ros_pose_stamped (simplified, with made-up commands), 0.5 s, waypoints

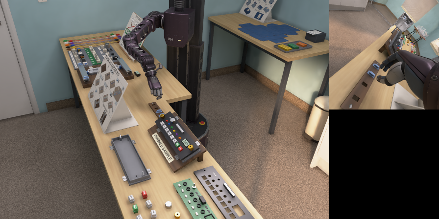R 603 80 867, -1 0 -100, 67 74 -1, 19, tips 13 23 104, 20 55 106, 5 55 106, -8 33 55, -18 32 50. Base. Camera 1884 649 1707, -77 -32 -55, -38 93 0
pose: {position: {x: 0.6032, y: 0.0798, z: 0.8669}, orientation: {x: -0.361, y: -0.932, z: 0.001, w: 0.007}}
gripper: {position: 0.0192}
thumb: {thumb_x: 0.0126, thumb_y: 0.0234, thumb_z: 0.1043}
index: {index_x: 0.0197, index_y: 0.0552, index_z: 0.1057}
middle: {middle_x: 0.0051, middle_y: 0.0552, middle_z: 0.1055}
ring: {ring_x: -0.0084, ring_y: 0.0333, ring_z: 0.0553}
little: {little_x: -0.0179, little_y: 0.0324, little_z: 0.0502}
base: {forward: 0.0000, left: 0.0000, turn_left: 0.000}

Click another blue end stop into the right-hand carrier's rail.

pose: {position: {x: 0.6188, y: 0.0963, z: 0.8488}, orientation: {x: -0.361, y: -0.933, z: -0.001, w: 0.003}}
gripper: {position: 0.0194}
thumb: {thumb_x: 0.0127, thumb_y: 0.0232, thumb_z: 0.1043}
middle: {middle_x: 0.0051, middle_y: 0.0553, middle_z: 0.1055}
ring: {ring_x: -0.0084, ring_y: 0.0332, ring_z: 0.0546}
little: {little_x: -0.0172, little_y: 0.0327, little_z: 0.0495}
base: {forward: -0.0001, left: 0.0001, turn_left: 0.000}
